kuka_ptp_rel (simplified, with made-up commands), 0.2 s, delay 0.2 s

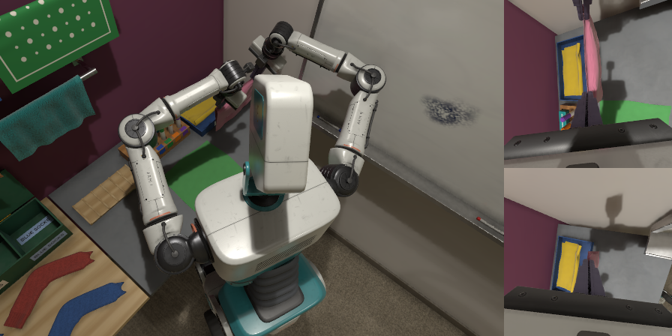R joints 123 45 -111 85 -77 75 -78, 596 -268 947, 38 7 -92, -83 -41 -37, 2. L joints 110 -1 -86 79 -96 90 17, 515 -87 947, 43 -5 -90, -81 -46 -36, 2. Torso joints 207. Base. Camera -209 239 1799, 44 -30 -85, -46 -89 8

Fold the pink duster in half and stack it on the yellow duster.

R: PTP_REL {A1 -0.43, A2 0.01, A3 0.33, A4 -0.15, A5 -0.27, A6 0.01, A7 -0.03}
R: GRIP(0.0)
L: PTP_REL {A1 -0.09, A2 0.22, A3 -0.11, A4 0.48, A5 -0.28, A6 -0.25, A7 0.20}
L: GRIP(1.9)
SET_torso({t1 1.5})
